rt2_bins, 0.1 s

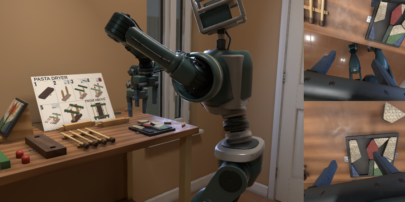R 447 -16 93, 0 0 -100, -20 -98 0, 90. L 329 100 173, 0 1 -100, -33 -94 0, 90. Base. Camera -331 1208 405, 49 -86 -17, -87 -49 0

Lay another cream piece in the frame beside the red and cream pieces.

0 128 128 128 128 128 128 47 128 128 128 128 128 128 47 124 123 132
